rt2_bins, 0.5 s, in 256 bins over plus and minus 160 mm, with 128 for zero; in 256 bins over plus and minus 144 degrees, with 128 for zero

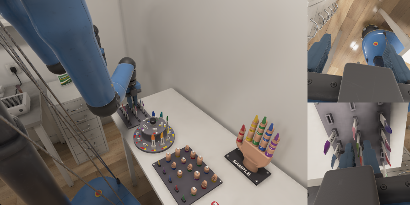R 398 50 82, 0 0 -100, -96 26 0, 18. L 444 425 173, 0 0 -100, 9 -100 0, 94. Base. Camera -40 -596 634, 55 60 -58, 71 -70 -5

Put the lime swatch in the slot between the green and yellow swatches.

0 128 128 115 128 128 128 206 128 128 128 128 128 128 0 128 128 128
